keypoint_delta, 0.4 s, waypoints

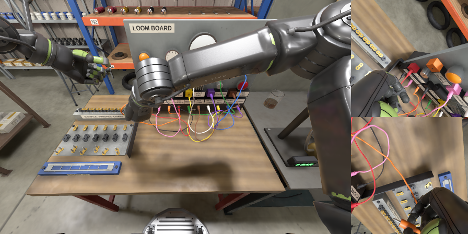R -138 285 338, -57 27 78, -1 94 -33, 0, tips 18 35 106, 19 56 108, 6 45 62, -10 43 56, -22 42 51. L -200 195 388, 90 34 25, 43 -71 -56, 11, tips 17 -28 106, 17 -65 108, 6 -43 74, -10 -40 67, -21 -39 59. Base. Head 0 47. Camera 550, 0 73 68, 100 0 0

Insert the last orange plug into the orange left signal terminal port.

R485526564468441478466434488t502514492i503486491m500500500r500499501l500500500 L500500500502497497498503502t499500500i500500500m500500500l500500500 B500500500 E501500
